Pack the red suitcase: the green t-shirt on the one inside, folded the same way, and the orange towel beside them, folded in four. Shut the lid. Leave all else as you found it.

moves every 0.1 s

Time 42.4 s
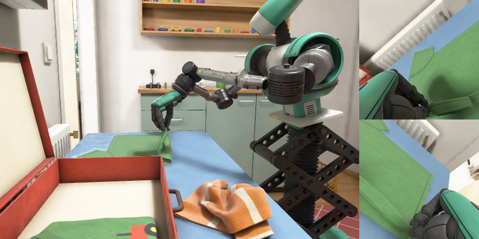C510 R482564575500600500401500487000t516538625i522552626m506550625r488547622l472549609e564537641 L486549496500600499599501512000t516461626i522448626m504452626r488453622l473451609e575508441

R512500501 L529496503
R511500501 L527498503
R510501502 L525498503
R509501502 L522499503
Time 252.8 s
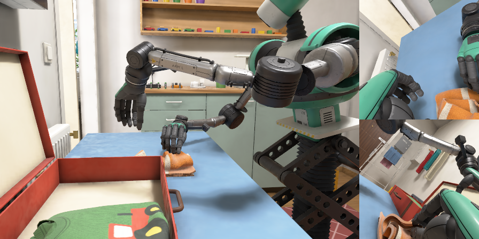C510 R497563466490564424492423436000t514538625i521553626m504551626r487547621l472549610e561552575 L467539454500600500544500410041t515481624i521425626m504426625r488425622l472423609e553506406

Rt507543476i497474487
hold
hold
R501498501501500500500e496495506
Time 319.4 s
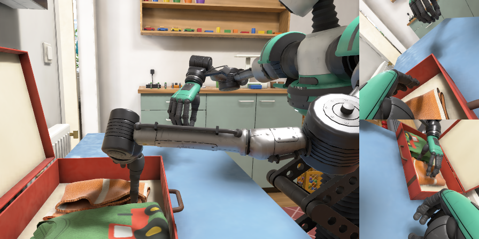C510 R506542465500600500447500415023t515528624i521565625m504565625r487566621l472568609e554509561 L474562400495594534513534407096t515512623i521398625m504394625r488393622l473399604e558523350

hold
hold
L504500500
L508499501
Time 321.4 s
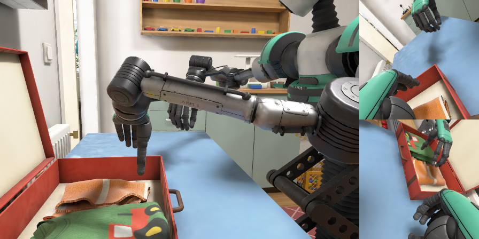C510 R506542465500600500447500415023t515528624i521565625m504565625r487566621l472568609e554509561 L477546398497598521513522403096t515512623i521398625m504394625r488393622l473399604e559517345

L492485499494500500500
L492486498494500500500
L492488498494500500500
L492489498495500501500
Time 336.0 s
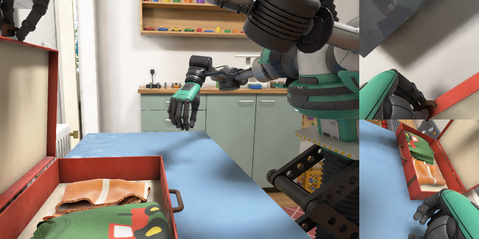C510 R506542465500600500447500415023t515528624i521565625m504565625r487566621l472568609e554508561 L426483377471596496595529513003t515464625i521446626m504446626r488426622l473441610e540478369

Lt500497500m500503499l500506500
Lt500496498i500505498r500501499l500508500
Lt501491496i499507497m500502498r500502499
Lt501488495i499508497m500503498
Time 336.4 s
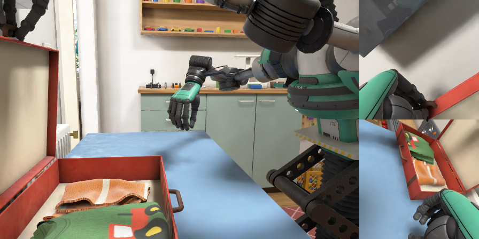C510 R506542465500600500447500415023t515528624i521565625m504565625r487566621l472568609e554508561 L426483377471596496595529513000t515462624i521449626m504449625r488427621l472450610e540478369

Li499506498
L502498500
L503498501t501490497i500507497
L505498501500500501500
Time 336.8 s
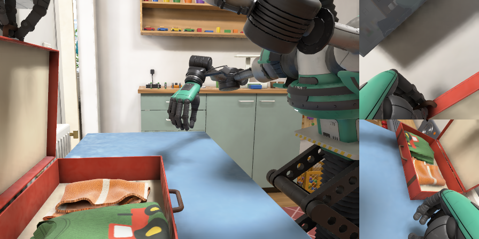C510 R506542465500600500447500415023t515528624i521565625m504565625r487566621l472568609e554508561 L426484377471596496595529513000t515461624i521449626m504449625r488428621l472451610e540478368

L508498501500500502500
L511498502500500502500
L514498502500500503500
L517499502500500504500
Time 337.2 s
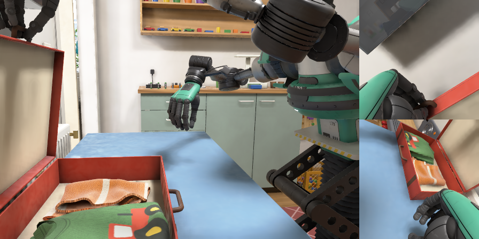C510 R506542465500600500447500415023t515528624i521565625m504565625r487566621l472568609e554508561 L430484378467594496594533513000t515461624i521449625m504449625r488428621l472451610e542482362

L520500503499500504500
L522500503499500504500
L524501504499500505500
L526503504500501505500
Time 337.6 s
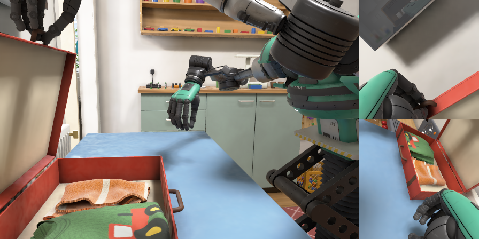C510 R506542465500600500447500415023t515528624i521565625m504565625r487566621l472568609e554508561 L439485379461592494591539513000t515461624i521449625m504449625r488428621l472451610e547488352

L528504504500501506500
L530505505499500506500e520512475
L531507505499500506500
L531509505499500506500
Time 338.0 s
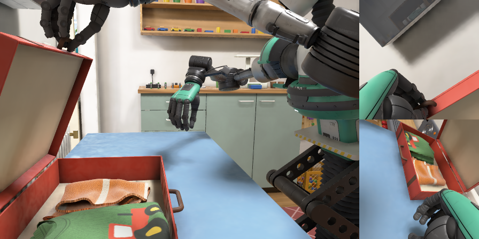C510 R506542465500600500447500415023t515528624i521565625m504565625r487566621l472568609e554509561 L450489380453588493587547512000t515461624i521449625m504449625r488428621l472451610e555494342

L531510505499501507500
L531511506499500507500
L531513506499500507500
L530514505499500507500
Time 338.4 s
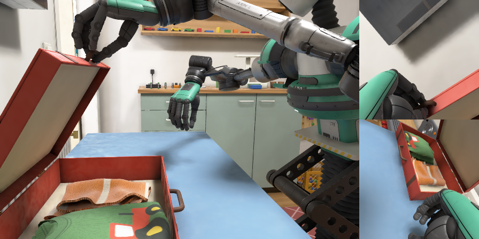C510 R506542465500600500447500415023t515528624i521565625m504565625r487566621l472568609e554509561 L461494382444583492582556512000t515462624i521449625m504449625r488428621l472451610e564500334

L528516504499500508500
L527516504499500508500e525507486
L525517504499500507500e523505487
L523517504499501506500
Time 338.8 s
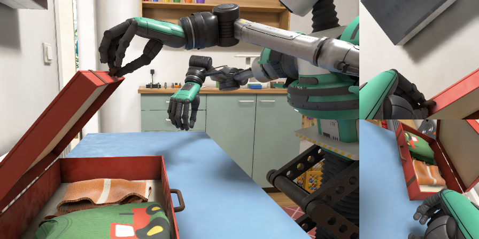C510 R506542465500600500447500415023t515528624i521565625m504565625r487566621l472568609e554508561 L471501383436576491575565511000t515461624i521449625m504449625r488428621l472451610e574503328

L521518504499500506500
L519516504499500506500
L518515504499500505500
L515514503499500505500
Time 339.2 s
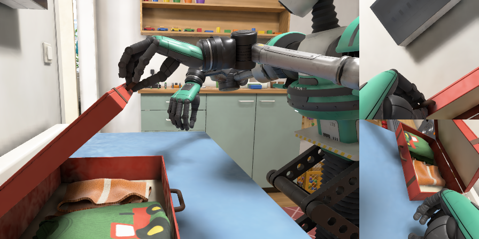C510 R506542464500600500447500415023t515528624i521565625m504565625r487566621l472568609e554509561 L478507384430571491570571510000t515461624i521449625m504449625r488428621l472451610e582506325

L513513502499500504500
L510511502499500503500
L508509502499500503500
L506506502
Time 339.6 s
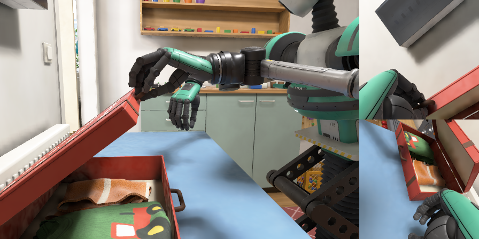C510 R506542465500600500447500415023t515528624i521565625m504565625r487566621l472568609e554509561 L482512385426567490566575509000t515461624i521449625m504450625r488428621l472451610e586508324

L504504501500500501500
L502502501
hold
Lt503490496i499507497m500501500
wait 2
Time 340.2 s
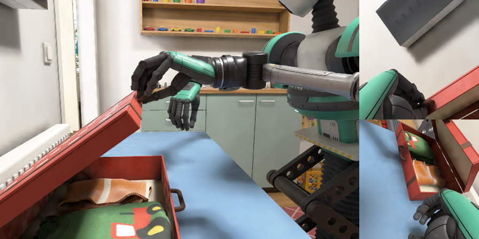C510 R506542465500600500447500415023t515528624i521565625m504565625r487566621l472568609e554509561 L482513385426566490566575510000t515460623i521449625m504450625r488428621l472451610e586508324

L501499501500500501500
L503501501
L504504501499500502500
L506506502499500502500
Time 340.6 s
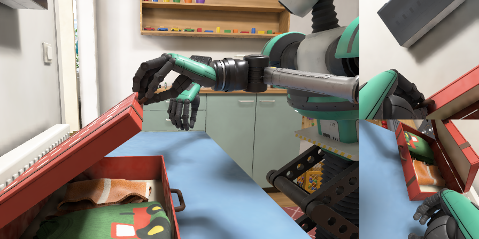C510 R506542465500600500447500415023t515528624i521565625m504565625r487566621l472568609e554509561 L483514385425565489564576509000t515460623i521449625m504450625r488428621l472451610e587508324

L507508502499500503500
L509511502500500503500
L510513502499500503500
L511516502499500503500
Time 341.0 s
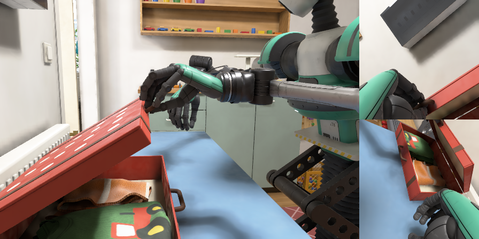C510 R506542465500600500447500415023t515528624i521565625m504565625r487566621l472568609e554509561 L486518385422562489561579509000t515460623i521449625m504450625r488428621l472451610e590510324

L511518502499500503500
L512520502500500503500
L511521503500500504500
L511523503499500504500i499507498m500502499
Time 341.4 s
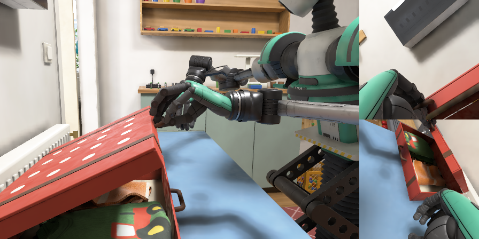C510 R506542465500600500447500415023t515528624i521565625m504565625r487566621l472568609e554509561 L491526386419557489557582509000t515460623i521449625m504450625r488428621l472451610e593512323

L510524503499501503500e505505501
L509525502499500503500e504505501
L508525501499500503500
L508526501499500503500
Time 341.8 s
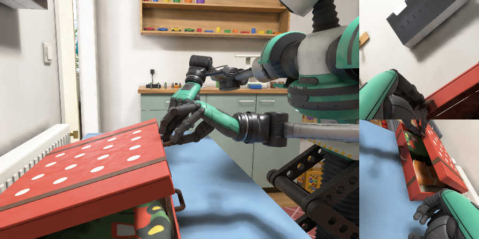C510 R506541465500600500447500415023t515528624i521565625m504565625r487566621l472568609e554508561 L494535387416553489553585507000t515462624i521450625m504451624r488428621l472451610e595515324

L506525501499500503500
L505524501499500503500
L504522501500499503500
L503521501500499502500
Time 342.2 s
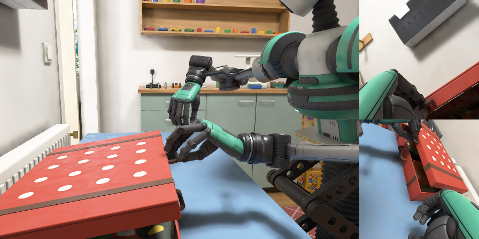C510 R506542465500600500447500415023t515528624i521565625m504565625r487566621l472568609e554509561 L496543387414550489549587507000t515462624i521450625m504451624r488428621l472451610e596519325

L502519501499500502500
L501516500499500502500t504488497i500504498m501500500
L501514500
L500511500
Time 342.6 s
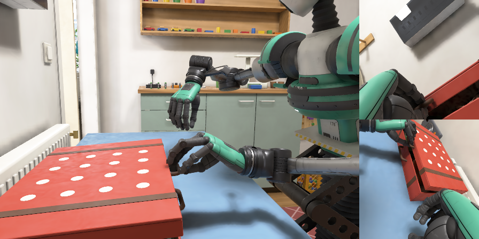C510 R506541465500600500447500415023t515528624i521565625m504565625r487566621l472568609e554509561 L497550387413547488547588507000t515461624i521450625m505451625r488428621l472451610e597522327

L500508500500500500500
L499505500500500501500
L499502500
hold
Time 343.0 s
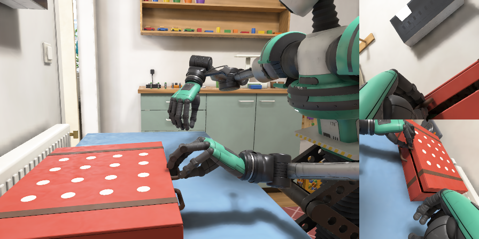C510 R506541465500600500447500415023t515528624i521565625m504565625r487566621l472568609e554509561 L497552387412546489546589507000t515461624i521450625m505451625r488428621l472451610e596523327

hold
L499501500
L499503500
L500504500
L500504500
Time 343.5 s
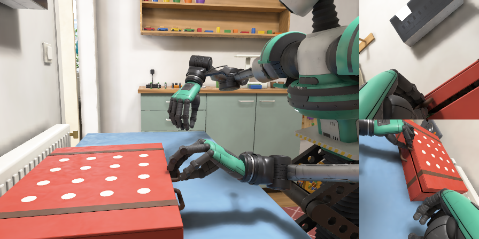C510 R506542465500600500447500415023t515528624i521565625m504565625r487566621l472568609e554509561 L498553387412546489546589507000t516461624i521450625m505451625r488428621l472451610e596524328

L499504500499500501500
L499504500
L499505500
L499504500
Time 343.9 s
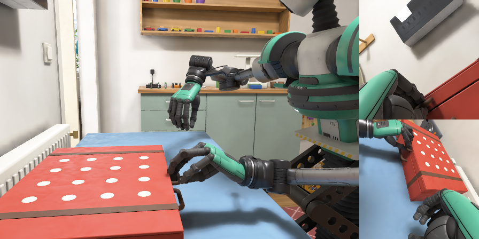C510 R506541465500600500447500415023t515528624i521565625m504565625r487566621l472568609e554509561 L498555387412545488545589506000t516461624i521450625m505451625r488428621l472451610e596525328

L499503500
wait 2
Lt502495498i500503499
L499500500t500501500i500501500
L500499500i500499500m500499500r500499500l500499500
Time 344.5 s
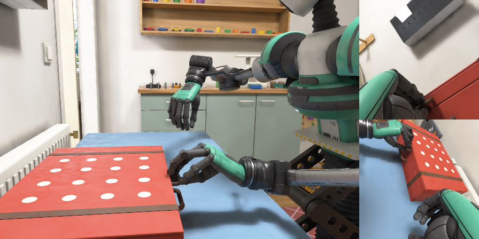C510 R506541465500600500447500415023t515528624i521565625m504565625r487566621l472568609e554509561 L498555387412545488545589506000t515463624i521450625m505451625r488428621l472451610e596525328

Lt500501500i500498500m500498500r500498500l500498500
L501499500t500501500i500496500m500497500r500497500l500497500
Lt500502500i500496500m500496500r500496500l500496500
L502499500t500509500i500487501m500489501r500491500l500490500
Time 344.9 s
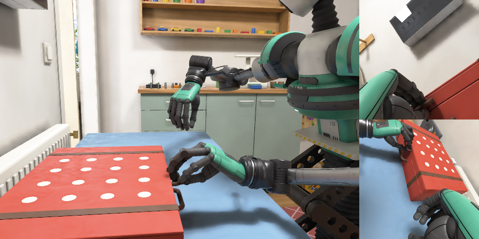C510 R506542465500600500447500415023t515528624i521565625m504565625r487566621l472568609e554509561 L498555387412546488545589506003t515465624i521447624m505447625r488424621l473447610e596525328

L503499500t500514499i500483500m500487500r500487500l499481500
L503499500t500517499i500475499m500483500r500484500l499480500
L503499500t500513500i499473499m500486500r500487500l500486500
L503499500t500507501i499476499m499486501r500493500l501489499
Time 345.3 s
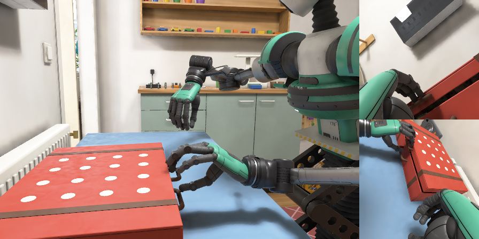C510 R506541465500600500447500415023t515528624i521565625m504565625r487566621l472568609e554509561 L499554387412546488545589506038t515481624i521427623m505430625r488408621l472427610e597524328

L503499500i499481500r500499500
L504499500m500497500r500503500
L505499500i500494501r500504500l500499500
Li501502502m500501500r500505500
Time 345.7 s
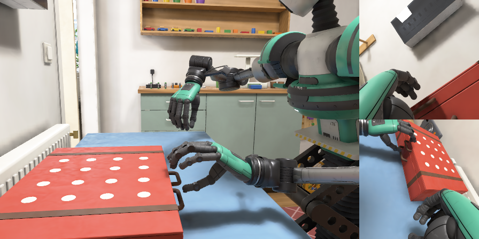C510 R506542465500600500447500415023t515528624i521565625m504565625r487566621l472568609e554509561 L501554388412546488545589506053t515484625i520409624m504423625r488409621l473421609e598524328

Li501511502r500504500
Li501512501r500504500
Li500509500r500504500
Lr500505500
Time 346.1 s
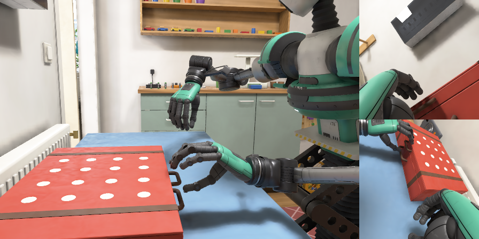C510 R506542465500600500447500415023t515528624i521565625m504565625r487566621l472568609e554509561 L501554388412546488545589506046t515484625i521422625m504423625r488414621l473421609e598524327

L502499500500500499500t500507499i500495500m500493500r500496500l500493500
L504497499501502496500t500512499i500488500m500488500r500490500l500491500
L507495499501504493500t500511500r500491500
L508494499501505492500t500506500i500494500r500497500l501497500
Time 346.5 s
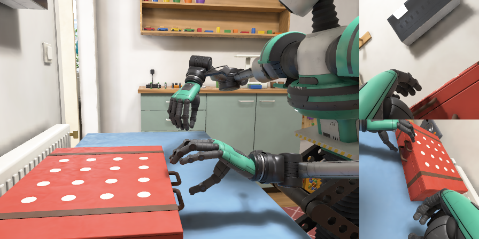C510 R506542465500600500447500415023t515528624i521565625m504565625r487566621l472568609e554509561 L503553387415551492551586505068t515495624i521411625m504412625r488406621l472412609e600521326

L509493498500505491500r500502500
L508493498500506490500r500504500l500499500
L507492498500507490500l499497499
L506492498499508490500
